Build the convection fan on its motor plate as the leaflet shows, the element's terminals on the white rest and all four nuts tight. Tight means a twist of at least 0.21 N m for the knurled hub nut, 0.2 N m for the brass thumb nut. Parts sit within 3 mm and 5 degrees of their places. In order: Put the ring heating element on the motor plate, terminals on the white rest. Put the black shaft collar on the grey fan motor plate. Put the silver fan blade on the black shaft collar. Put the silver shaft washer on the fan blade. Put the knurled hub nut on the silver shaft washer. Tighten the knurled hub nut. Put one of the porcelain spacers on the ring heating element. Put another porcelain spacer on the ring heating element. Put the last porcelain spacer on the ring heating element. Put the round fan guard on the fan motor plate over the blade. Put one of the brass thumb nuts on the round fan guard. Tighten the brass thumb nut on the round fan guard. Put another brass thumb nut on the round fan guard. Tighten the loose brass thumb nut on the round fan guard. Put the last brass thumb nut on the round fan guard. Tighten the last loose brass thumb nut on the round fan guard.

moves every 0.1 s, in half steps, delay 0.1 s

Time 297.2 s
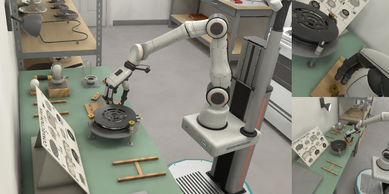C529 R480717622502600498414500448034t521539677i534594678m509594678r486557594l470555585e593605626

R501504499
R501512499
R501516499
R501516499
R501514499
R501514499
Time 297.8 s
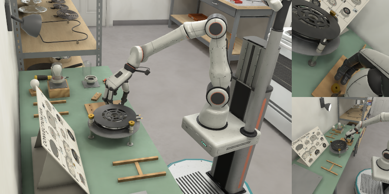C529 R480721622502600498414501448034t521539677i534594678m509594678r486557594l470555585e591606626

hold
hold
hold
Rt500503500i500498500m500497500
Rt500509500i500492500m500492500
Rt500512500i500488500m500488500
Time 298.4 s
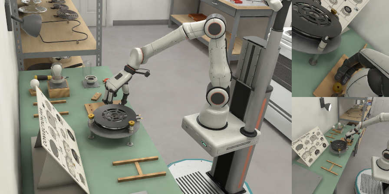C529 R480722622502600498414501448031t522540677i534593678m509593678r486557594l470555585e591606626

Rt500511500i500488500m500489500
Rt500503498i499500499m500499499r500500499l500500499
Rt501508496i499500498m500499497r500500496l500501497
Rt501513495i498498498m500497497l501501496
Rt501511497m500495498r500500496l501501496
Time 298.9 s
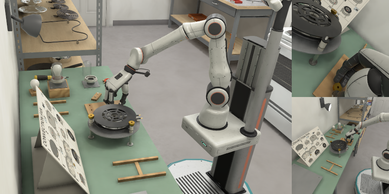C529 R480722622502600498414501448017t522548676i534587677m509587677r486557591l469556583e591606626

Rt500509498i499495499r500500496l501501496
Rt500508498r500500496
Rr500501496l500501497
Rr500501496l500501497
hold
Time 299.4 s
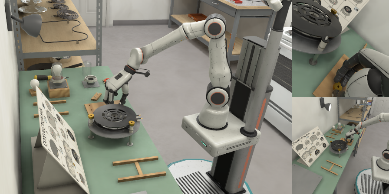C529 R480722622502600498414501448017t522548676i534587678m509586678r486558585l470558577e591606626

Rr499501496l500501497
hold
R501494499
R501488499r500502498l500501498
R501480501
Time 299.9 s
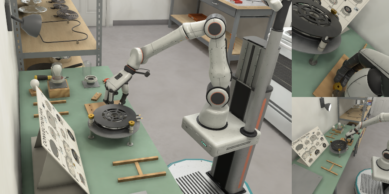C529 R480722622502600498414500448017t522548676i534587678m509586678r486559581l469559573e592606626

R501476501
R501476501
R501478499
R500486500
R500494500
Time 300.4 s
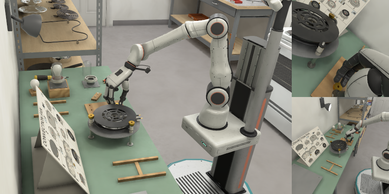C529 R480716622502600498414500448017t522548676i534587678m509586678r486560580l469560572e594605625

hold
hold
R503474500
R501446499
R501420496
R504412487500496500500
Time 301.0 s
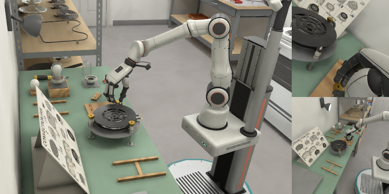C529 R480708621502600498414500448017t522548676i534587678m509586678r486560580l469560572e599604624

R508412472500490500500
R511420453500484500500
R517444430499478501500
R519472416497472500500
R518494420497474500500t499508498r499501499
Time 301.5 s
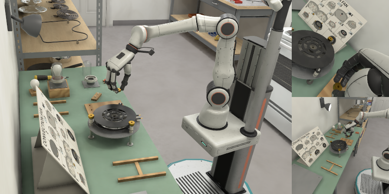C529 R483689609500600498422499437017t522548676i534587678m509586678r486560580l469560572e605604623

R514506433497478500500
R513514452496484499500
R509520467496488499500
R505514483
hold
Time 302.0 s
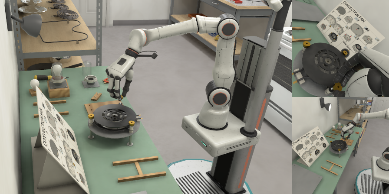C529 R486692595501600497433498426017t521548676i534586678m509586678r485561579l469560572e603604622

hold
hold
R501502501
R501506501
R500508500503500500500
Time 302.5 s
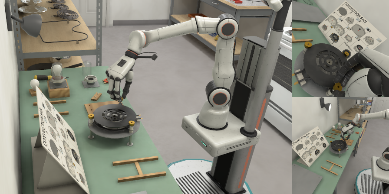C529 R486693595501600496434498425017t521548676i534586678m509586678r485561579l469560572e603604622

R500508500
R501506499
R503504500
R501504501
R501504501
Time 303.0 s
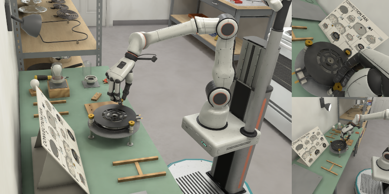C529 R486695595501600497434499425017t521548676i534586678m509586678r485561579l469560572e602604622

R500506500
R500504500
R501504501
R501504501
hold
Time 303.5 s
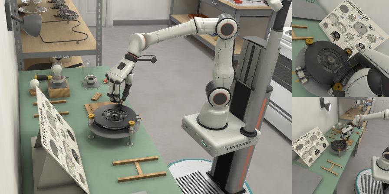C529 R486696595501600497434499425017t521548676i534586678m509586678r485561579l469560572e602604622

hold
R501500501500516500500
R503500500500532500500
R503500500501538501500
R501500499501538501500
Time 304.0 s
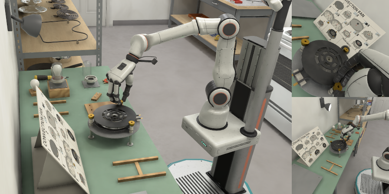C529 R486696595501600497423499436017t520548676i534586678m509586678r485561579l469560572e607604622

R501498499501538501500t502508498m499494498
R503498500501536501500
R503498500501536501500
R503498500501536501500
R500500500501522499500
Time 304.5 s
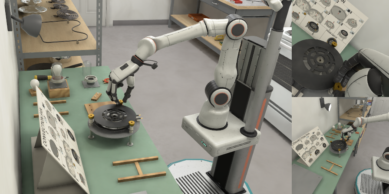C529 R486696594500600497407499464016t521548676i534586678m508586678r485561579l469560572e613604622

R500498500501508499500
Rt501510497i499495498m500494497
hold
R501500501t500508498i500496499m500495498
Rt500502500i500499500m500499500
Rt500499500i500501500m500501500
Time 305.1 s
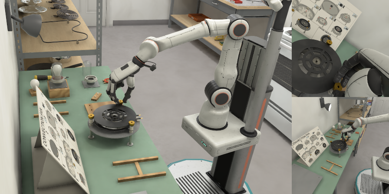C529 R486696594500600498404500474018t521547677i534587678m508586678r485561579l469560572e614604623

Rt500499500i499502500m500501500
Rt500498500i500502500m500502500
Rt500497500i500502500m500502500
Rt500494500i500506500m500506500r500499502l500499502
Rt500493500i500507500m500507500l501496504
Ri500505500m501505500r500497509l502495506
Rt500497500r500498506l501499505
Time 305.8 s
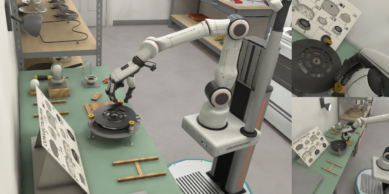C529 R486696594500600498404500474031t521541676i534593678m508593678r485560581l468558574e614604623

Rl501500504
Rr501498505l501500502
R501498501500496500500l500500502
R501498501500482500500r500499504l500500502
R501500501500468500500r500501502l500500502
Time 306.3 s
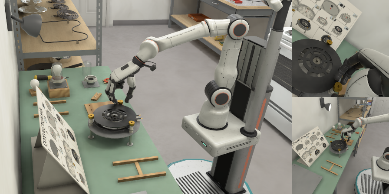C529 R486696594500600498404500472035t521538676i534595678m509595678r486556590l470556580e614604623

R499500501499458501500r500501502l501499503
R499498501497454500500r500501502l501500503
R499498501497454500500
R499500501497454500500
R499500501499456499500
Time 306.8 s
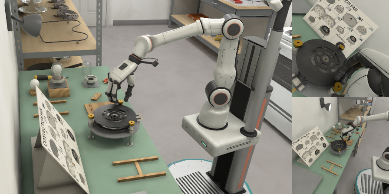C529 R486696595500600498421499438035t521538676i534595678m509595678r486557594l470556584e608604622

R499500501499456499500
R500500500499454499500
R501500501499454499500
R500500503499456499500
R499502501497458497500
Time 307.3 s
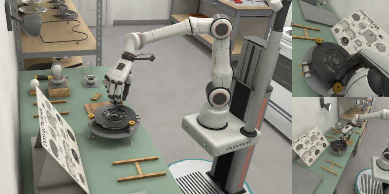C529 R486696595500600498455498411035t521538676i534595678m509595678r486557594l470556584e595605623

R500500500492470500500
R501496496480488503500
R503494494473498508500
R500496494473502508500
R504496493482502505500
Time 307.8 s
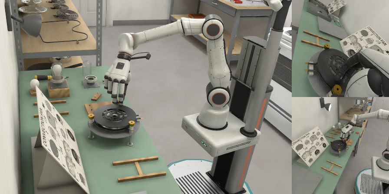C529 R485696593497599486475485404035t521538676i534595678m509595678r486557594l470556584e588606625

R510500487
R514500483
R514500480t501505499
R511500480t502507499
R508500480t502509499
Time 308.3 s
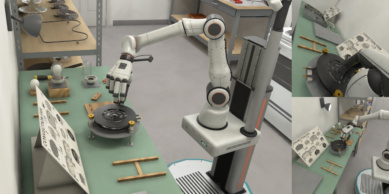C529 R487695590495597478475477406042t520531677i534595678m509595678r486557594l470556584e590606625

R502498480t501511498
R498498479499498501500t500511498
R492498482t498510498
R490500485t497507499
R488500489t495505499
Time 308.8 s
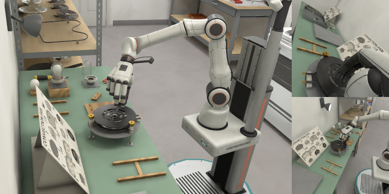C529 R487695585495597478475477406034t525540676i534595678m509595678r486557594l470556584e590606624

R486500492t494501500
R483498495t494498500
R483500498t495496501
R486500503t495494501
R485500507t496493501
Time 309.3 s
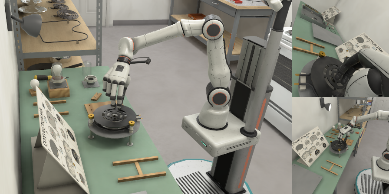C529 R483695583495597477475477406028t522545675i534595678m509595678r486557594l470556584e587607624

R485500510t497492501
R488502513t497491502
R492502517t498490502
R495502520t499489502
R501502520t501488502
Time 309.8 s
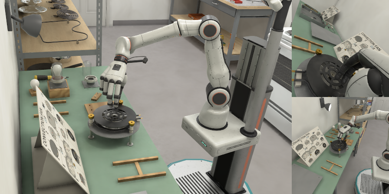C529 R480695585494597477476477406030t518543676i534595678m509595678r486557594l470556584e584608624

R503502520t502488502
R508502518501498499500t504489502
R512502517t505492501
R515502514t506495500
R517500511t506499500
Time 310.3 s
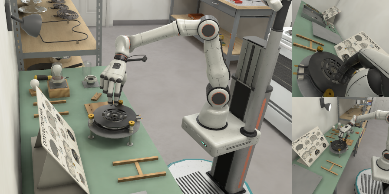C529 R480695590495597477477477406042t517532677i534595678m509595678r486557594l470556584e583608625

R519500507t506502500
R518498504t505504500
R514498502t505506500
Rt504507499
Rt504507499
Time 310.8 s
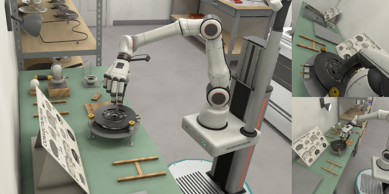C529 R484695592495597478477477406043t521531677i534595678m509595678r486557594l470556584e586607625

Rt503508499
Rt502508499
Rt502509499
R508498494t502510499
R514498491t502511498
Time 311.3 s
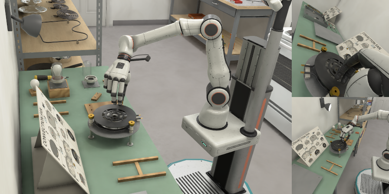C529 R484696592495597478477477406040t522533677i534595678m509595678r486557594l470556584e587607625

R518496487
R515498484t502512498
R512498481t501512498
R508496480t499512498
R502496480t498511498
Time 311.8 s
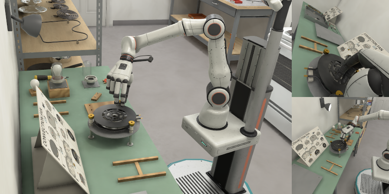C529 R488696589495597478476477406036t525537677i534595678m509595678r486557594l470556584e590606624

R498498482t497509498
R497498483t495505498
R493498485t495502499
R490500488t495498500
R488500489t497496501
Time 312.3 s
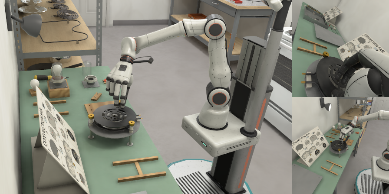C529 R487695584495597478476477406026t522547675i534595678m509595678r486557594l470556584e589606624

R487498493t498494501
R486498498t498493501
R484500502t498493501
R483500506499498501500t497492501
R485502510t497491502
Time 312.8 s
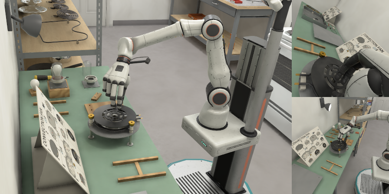C529 R483695583496597478476477406030t522544675i534595678m509595678r486557594l470556584e585607624

R488502513t497490502
R491502516t497489502
R493502519t497488502
R496504521t499487502
R502504521t500486502
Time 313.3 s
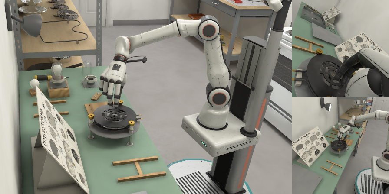C529 R480695585495597477477477406031t519543676i534595678m509595678r486557594l470556584e583608624

R506502520t502487502
R510502518t504490502
R513500515t506495501
R516498512t506499500
R516498509t506503500
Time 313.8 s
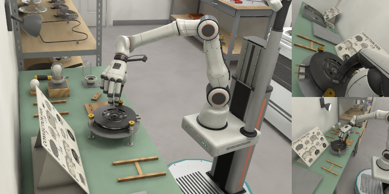C529 R480695590495597477477477405045t518529678i534595678m509595678r486557594l470556584e583608625

R517498505t504506500
R517498502t503507499
R518498498t503508499
R520498494t503508499
R518498490t502509499
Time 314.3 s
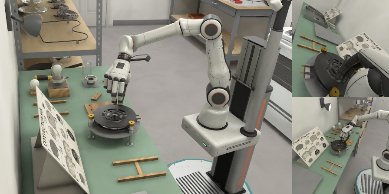C529 R485696591495597477477477405042t522532677i534595678m509595678r486557594l470556584e587607625

R514498485t502510499
R509498484
R507498481500498500500t501511498
R505498480t499510498
R499498480t498510498
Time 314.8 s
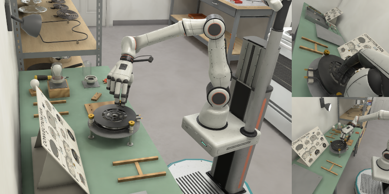C529 R488696588495597478478477405037t525537677i534595678m509595678r486557594l470556584e590606624

R495498482t496507498
R491498486
R490498488t495501499
R487500490t496497500
R486500492t497495501
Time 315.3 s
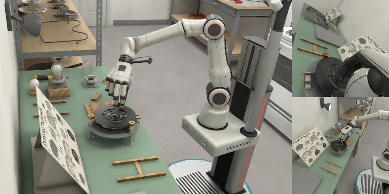C529 R486695584495597478478477405028t522546675i534595678m509595678r486557594l470556584e588606624

R486500498t497494501
R484500502t497493501
R483500506t497493502
R486500509t497492502
R488500513t497491502
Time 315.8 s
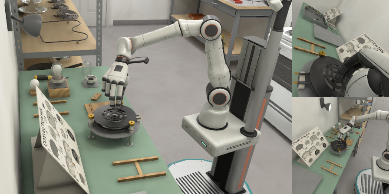C529 R482695583496597477478477405030t522543675i534595678m509595678r486557594l470556584e585607624

R491502516t497490502
R496502513t498489502
Rt499488502
Rt501488502
Rt502488501
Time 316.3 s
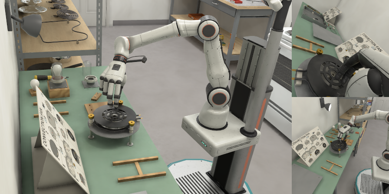C529 R480695585495597477478477405032t518542676i534595678m509595678r486557594l470556584e583608624

Rt502487501
R502504507t503487502
R500502514t503486502
R502502521t504486502
R505502521t505487502
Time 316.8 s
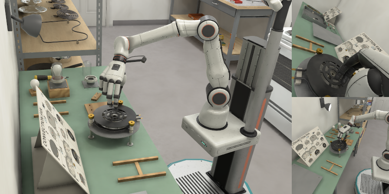C529 R479695586495597477478477405035t518539676i534595678m509595678r486557594l470556584e582608624

R509502520t506491502
R513500515t507496501
R516500512t506500500
R517498511t505503500
R519498509t504506500
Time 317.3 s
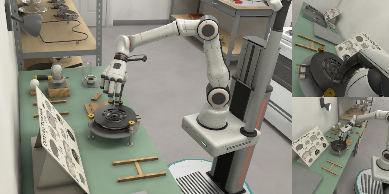C529 R481695590495597477478477405046t521527678i534595678m509595678r486557594l470556584e583608625

R518498504t504508499
R520498499t503509499
R518498495500498500500t501509499
R517500491t501509499
R515498487t500510498
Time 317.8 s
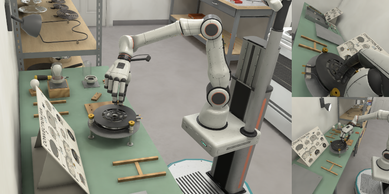C529 R485695591495597478479477405041t523532678i534595678m509595678r486557594l470556584e587607625

R514498485t500510498
R511498483499500499500t500511498
R505498480t499511498
R499498480
R497498480t497508498
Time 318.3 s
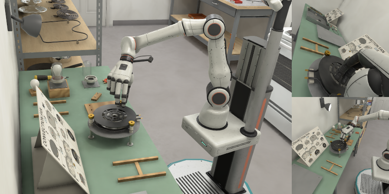C529 R488696588496597477479477405036t525537677i534595678m509595678r486557594l470556584e589606624

R494498483t496505499
R491498486t495502500
R488498489t495499500
R486498492t495498500
R484500496t495497500
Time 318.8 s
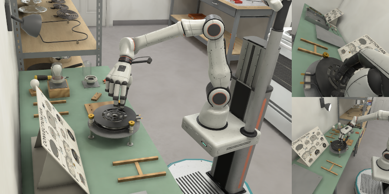C529 R486695584496597477478477405030t523544676i534595678m509595678r486557594l470556584e588606624

R486500500t497495501
R486500503t498494501
R486500506t499493501
R485500510
R488500513500498500500t499492501
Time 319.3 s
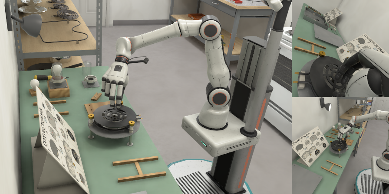C529 R482695583496597477479477405031t521543675i534595678m509595678r486557594l470556584e583608624

R492502517t499491502
R496502518t499490502
R501502520t499488502
R505502521t501487502
R508502521
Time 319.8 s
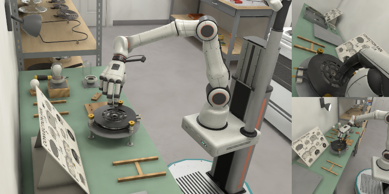C529 R479695586496597477480477405030t518543675i534595678m509595678r486557594l470556584e581608625

R512502519t504486502
R517502517t505486503
R520502514t506485503
R521502509t509490502
R518498504500500500500t506499500
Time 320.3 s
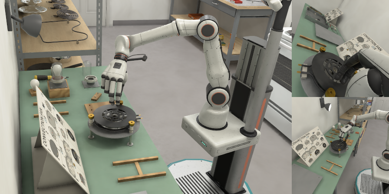C529 R482695591496597477480477405045t519529678i534595678m509595678r486557594l470556584e583608626

R520498499t502504499
R517498497t498509499
R517498494t497509499
R515498490t498509498
R512498484t500510498
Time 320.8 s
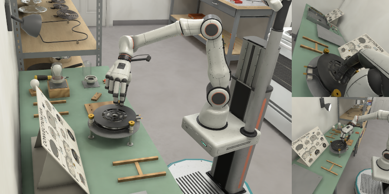C529 R486695591496597477480477405043t521530678i534595678m509595678r486557594l470556584e587607625

R509498481t501512498
R504498482t500512498
R499498480t500513498
R498498479t499514498
R497498480t498516497
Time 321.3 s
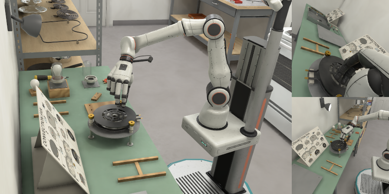C529 R488695587496597478479478405043t523531677i534595678m509595678r486557594l470556584e589606624

R495498487499498501500t496516497
Rt497504499
Rt496500500
Rt496498500
R497498497t495497501
R493498493t495496501
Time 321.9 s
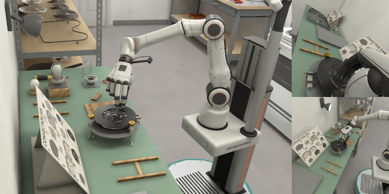C529 R488695585496597477480477405029t524544675i534595678m509595678r486557594l470556584e588606624

R487500490t494495501
R483500492
R483500498t495494500
R482500502
R483500506t495493501
